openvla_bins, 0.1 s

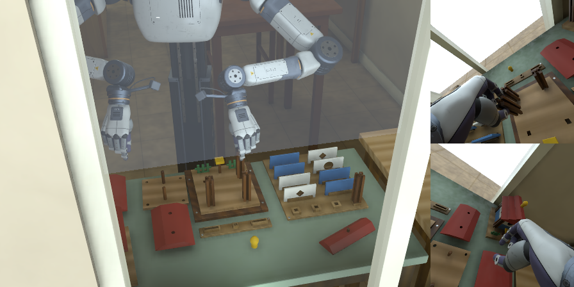R -252 24 1488, 4 82 58, -7 58 -81, 11, tips 15 28 125, 15 65 125, 6 43 74, -10 40 66, -21 39 59. L 73 29 1557, 4 84 55, -30 -51 80, 6, tips 13 -34 124, 18 -66 124, 6 -44 74, -10 -40 66, -21 -39 60. Base. Camera 1066, -4 -82 -57

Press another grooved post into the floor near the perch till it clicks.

128 128 128 128 128 128 29 128 128 128 128 128 128 128 128 128 128 128 128 128 128 128 112 128 135 128 128 128 0 128 128 128 128 128 128 128 128 128 128 128 128 128 128 128 128 128 128
